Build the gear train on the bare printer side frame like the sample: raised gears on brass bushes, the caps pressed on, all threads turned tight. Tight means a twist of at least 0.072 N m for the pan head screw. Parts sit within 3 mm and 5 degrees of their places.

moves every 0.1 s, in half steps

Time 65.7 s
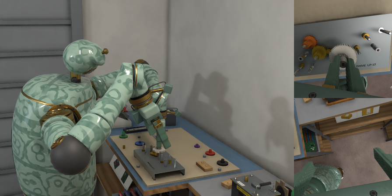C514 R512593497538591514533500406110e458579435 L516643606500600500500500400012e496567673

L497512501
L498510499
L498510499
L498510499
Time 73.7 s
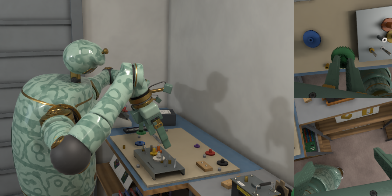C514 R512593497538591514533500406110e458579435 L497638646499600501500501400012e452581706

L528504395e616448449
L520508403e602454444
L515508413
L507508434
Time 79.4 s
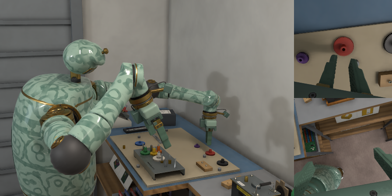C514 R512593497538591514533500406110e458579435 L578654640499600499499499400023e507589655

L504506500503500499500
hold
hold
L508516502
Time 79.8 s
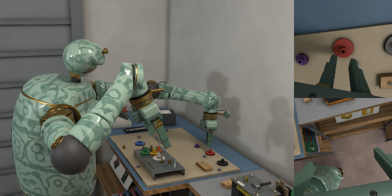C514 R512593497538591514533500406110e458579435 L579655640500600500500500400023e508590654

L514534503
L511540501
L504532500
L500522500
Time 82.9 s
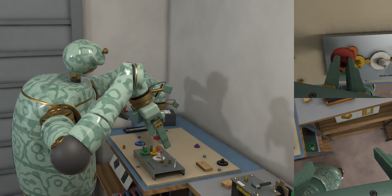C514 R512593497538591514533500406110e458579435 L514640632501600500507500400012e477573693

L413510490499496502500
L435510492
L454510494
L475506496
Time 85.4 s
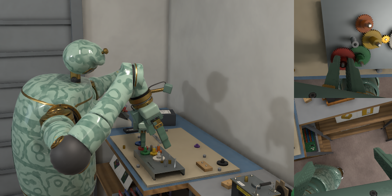C514 R512593497538591514533500406110e458579435 L498652630500600500508500400012e474580696

L499502502500500500510
L499500502500500500508
hold
hold
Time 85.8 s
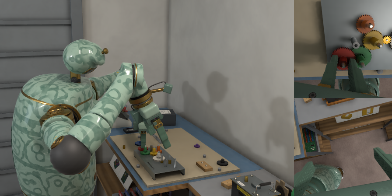C514 R512593497538591514533500406110e458579435 L498653630500600500508500400020e474580696

L498500499
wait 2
L500496500
L500478500e499482497
L500462504
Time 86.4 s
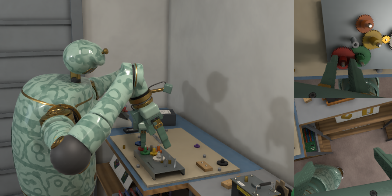C514 R512593497538591514533500406110e458579435 L498651630500600500508500400020e474578696

L503464526
L502476553500500500503
L492484583
L481486600
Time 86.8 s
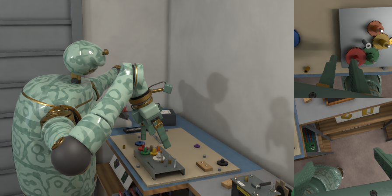C514 R512593497538591514534500406110e458579435 L498645640500600500508500400023e461580703

L469490605
L463494604
L457498604
L452500604
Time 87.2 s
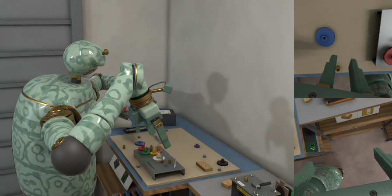C514 R512593497538591514534500406110e458579435 L491644662501600499508499400023e433592708

L449504600
L448506599e395550476
L444510597e404548469
L440516593e415542464
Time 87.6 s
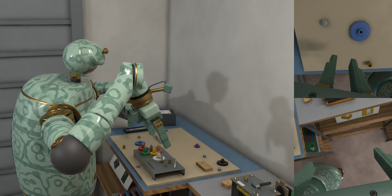C514 R512593497539591514533500406110e458579435 L479645683501600499508499400023e410603703

L434522590e418542458
L434526586e430542456
L434534572e440542454
L440536557e455540457
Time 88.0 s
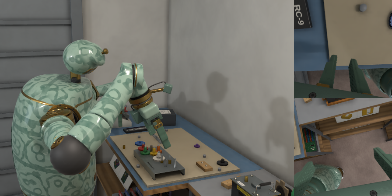C514 R512593497538591514533500406110e458579435 L465651700501600499508499400023e395613693

L452534536e466528465
L465528520e474512476
L482516509
L494504504
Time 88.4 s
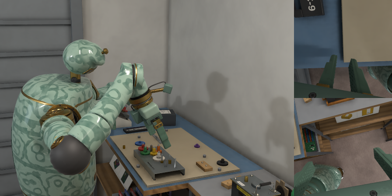C514 R512593497538591514533500406110e458579435 L458656706501600500508500400023e389617688

hold
hold
B500499500
B503493500
B507481500
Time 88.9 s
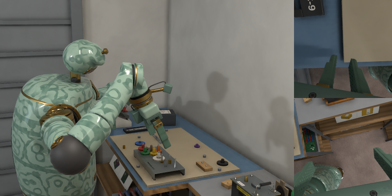C514 R512593496539591514533500406110e458579434 L458657705500600500508500400023e389617686

B512467500
B516456500
B519448500
B520444501
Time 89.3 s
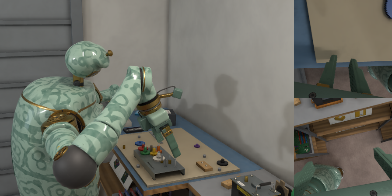C514 R519593478538591514533500406110e464579417 L464656687500600500508500400023e396617669

B520444501
B519448500
B517455500
B513464500
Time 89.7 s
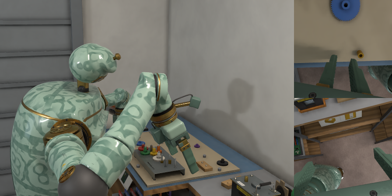C514 R527594455538591514534501406110e473579394 L472656664500600500508500400023e404617647

B508478500
hold
hold
hold
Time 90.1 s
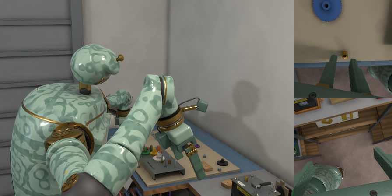C514 R529594450538591514534501406110e475579389 L474656659500600500508500400023e406617641

hold
L500498496
hold
hold
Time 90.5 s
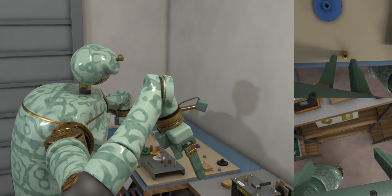C514 R529593450538591514534500406110e475579389 L474656659500600500508500400023e406617641

hold
hold
L501516494e496498498
L503534490e499500497
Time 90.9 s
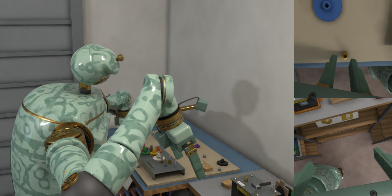C514 R529593450538591514534500406110e475579389 L474658659500600500508500400023e405617641

L502536492e496496498
L499532497e496496498
L498522499e496492500
L500512500500500500500e499494502
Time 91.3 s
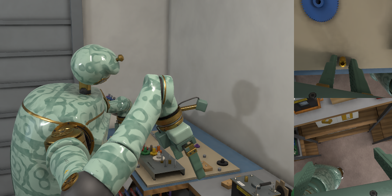C514 R529593450538591514534500406110e475579389 L475665658500600500508500400023e404616641

Le499496502
hold
hold
L498500499500500500477
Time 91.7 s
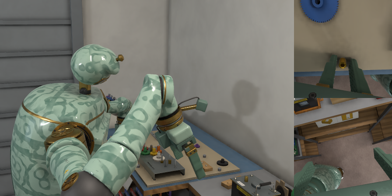C514 R529593450538591514534500406110e475579389 L475665658500600500508500400021e404615641

hold
L500500500
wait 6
L499502502
hold
hold
hold
L499488502
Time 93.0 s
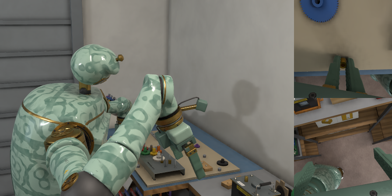C514 R529593450538591514534500406110e475579389 L475665658500600500508500400011e404615641

L500472500
L510458489
L519450476e515466523
L532442458e527460531
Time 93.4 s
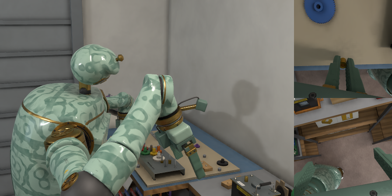C514 R529593450538591514534500406110e475579389 L477657656500600500508500400011e405609644

L548440441e542454541
L556446430e559450548
L559456424e570458547
L562466422e586464543
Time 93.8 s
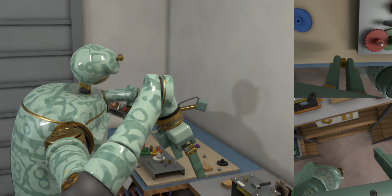C514 R529593450538591514534500406110e475579389 L488646642500600500508500400011e417599654

L563474420
L564480418
L567484417
L567490417
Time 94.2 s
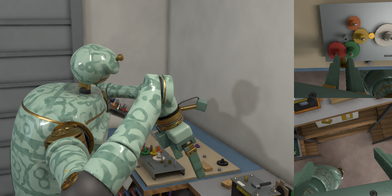C514 R529593450538591514534500406110e475579389 L502642624499600501508501400011e440591661

L564494418
L566496419
L567498417
L567504417
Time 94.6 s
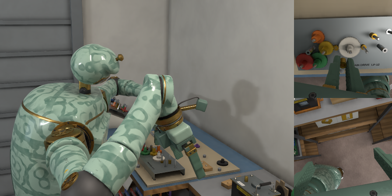C514 R529593450538591514534500406110e475579389 L516641607499600500508500400011e467586660

L567508417e614476461
L560510425
L553510435
L541512451
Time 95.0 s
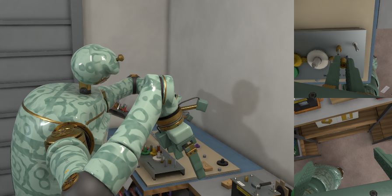C514 R529593450538591514534500406110e475579389 L527643592499600500508500400011e489582651

L530510468
L514506485
L504502496
hold
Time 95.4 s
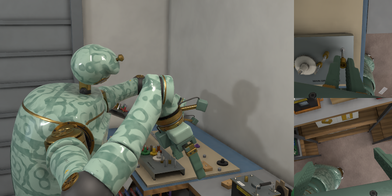C514 R529593450538591514534500406110e475579389 L533645586500600500508500400011e494582648

hold
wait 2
L499504502
L501508503
L502510501
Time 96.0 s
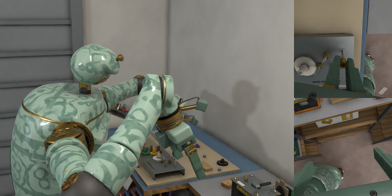C514 R529593450538591514534500406110e475579389 L533646587500600500509500400011e494582648

L500510500
L498512499
L497512501
L499510502
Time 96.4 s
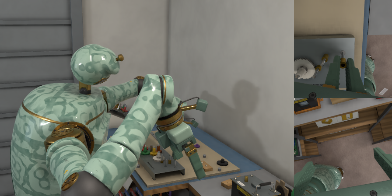C514 R529593450538591514534500406110e475579389 L533648586500600500508500400011e495584648

L500510500
L500510500
L500510500
L500510500
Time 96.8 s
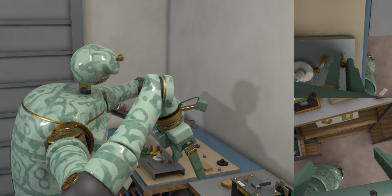C514 R529593450538591514534500406110e475579389 L533651587500600500508500400011e495585648

L500510500
L497510501
L497512501
L500512500
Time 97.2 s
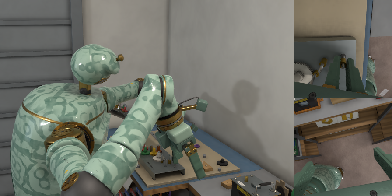C514 R529593450538591514534500406110e475579389 L533653587500600500508500400011e495586648

L500510500
L500510500
L500510500
L500510500
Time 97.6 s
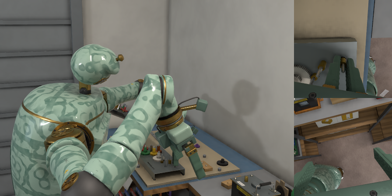C514 R529593450538591514534500406110e475579389 L533656587500600500508500400011e495587647

hold
L498502499500500500510
L498500499500500500507
hold
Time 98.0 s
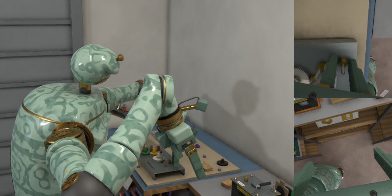C514 R529593450538591514534500406110e475579389 L533657586500600500509500400019e495588647

hold
hold
hold
L499464502
L504432504
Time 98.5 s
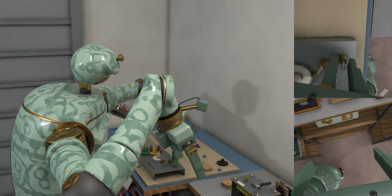C514 R529593450538591514534500406110e475579389 L533652587500600500508500400018e495586647

L535436515
L566460529500500500508
L584478538
L587488540
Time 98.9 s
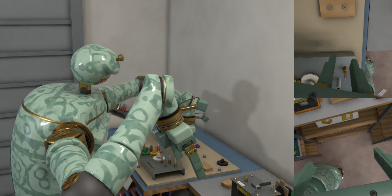C514 R529593450538591514534500406110e475579389 L547644593500600499508499400026e496582646

L589494541
L588500538
L589504541
L587510540
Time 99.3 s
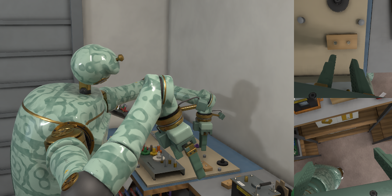C514 R529593450538591514534500406110e475579389 L566644602499600499508499400026e503584641

L587516540
L586522539
L575528533504500497500
L562534527
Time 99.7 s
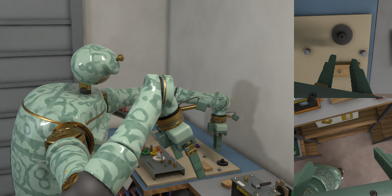C514 R529593450538591514534500406110e475579389 L583649610499600500508500400026e513588631

L544534520
L527530514
L512518506
hold
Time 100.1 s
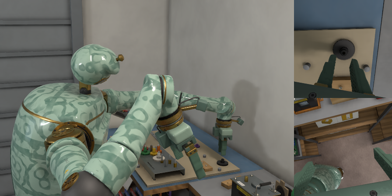C514 R529593450538591514534500406110e475579389 L588654612500600500508500400026e517592624

L500500500
hold
L500502500
L502516501
L506532501
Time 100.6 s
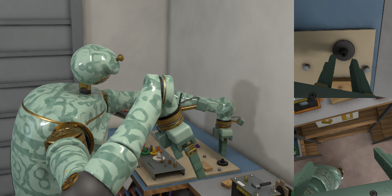C514 R529593450538591514534500406110e475579389 L588656612500600500509500400026e517592623

L504542500
L503540499
L500526500
L498514499
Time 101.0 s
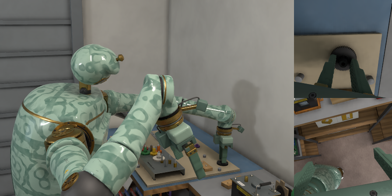C514 R529593450538591514534500406110e475579389 L589664612500600500508501400026e518597621

hold
hold
L500498500500500500473
hold
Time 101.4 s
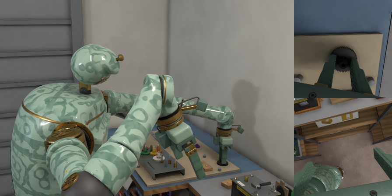C514 R529593450538591514534500406110e475579389 L589664612500600501508500400016e518597621

hold
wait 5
L497498501
hold
hold
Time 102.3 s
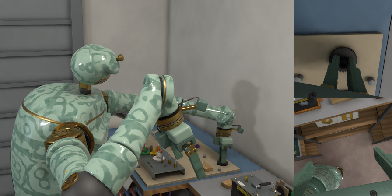C514 R529593450538591514534500406110e475579389 L589664612500600501508501400015e518597621

hold
L500484500
L498470499
L486456497
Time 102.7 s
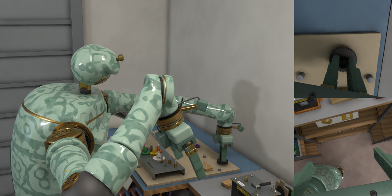C514 R529593450538591514534500406110e475579389 L589661612500600500508500400015e518596622

L469446495e478464543
L446438491e463456560
L424436486
L408444483
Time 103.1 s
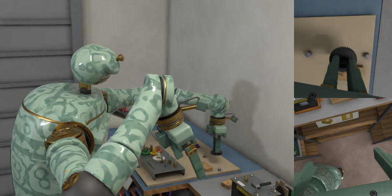C514 R529593450538591514534500406110e475579389 L581651610501600501508501400015e510587634

L400456481
L397470482
L394478480
L392486479
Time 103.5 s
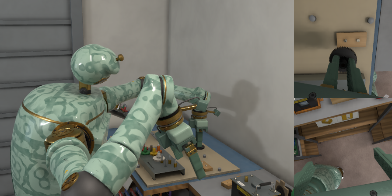C514 R529593450538591514534500406110e475579389 L557642605501600501508501400015e497583646

L390492478
L389498480
L391504481
L400508481
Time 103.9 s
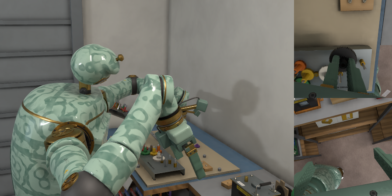C514 R529593450538591514534500406110e475579389 L535641601501600501508501400015e484583654

L414510483497500501500
L433512486
L454512490
L476506495
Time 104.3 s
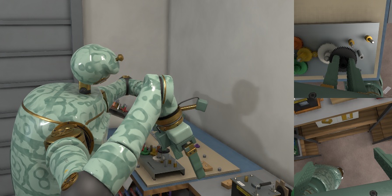C514 R529593450538591514534500406110e475579389 L520643598501600500508500400015e477585657

L492502498
hold
hold
hold
L500504500
